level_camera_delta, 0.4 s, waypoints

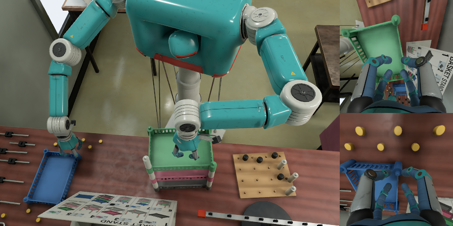R -509 1089 494, -8 99 -9, 62 -2 -78, 35, tips 0 -24 123, 24 0 123, 0 25 123, -25 0 123. L 12 797 354, 0 100 -1, 55 -1 -83, 31, tips 0 22 123, 22 0 123, 0 -22 123, -22 0 123. Base. Camera 1168, -5 85 53, 100 6 0

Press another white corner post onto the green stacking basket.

R500500500t500500500i500500500m500500499r500500500 L637559521501516500501t500500500i501500500m500500500r499500500
